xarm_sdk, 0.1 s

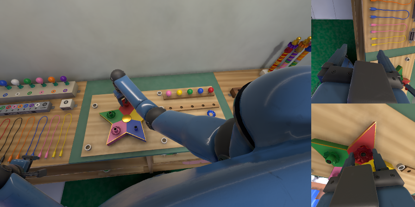R 642 -116 869, 0 0 -100, 17 -99 0, 55. L 438 388 959, 37 18 -91, 78 -59 20, 94. Base. Camera 93 -34 1617, 49 -27 -83, -48 -88 0
right.set_servo_cartesian([642.2, -116.1, 868.9, -179.9, 0.0, 9.9])
right.set_gripper_position(495)
left.set_servo_cartesian([438.0, 388.2, 958.5, 167.7, -20.9, 57.2])
left.set_gripper_position(850)
base.move(0.0, 0.0, 0.0)

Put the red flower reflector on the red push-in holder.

right.set_servo_cartesian([641.8, -116.9, 854.8, -179.9, 0.0, 9.9])
right.set_gripper_position(470)
left.set_servo_cartesian([437.9, 388.0, 958.5, 167.7, -20.9, 57.2])
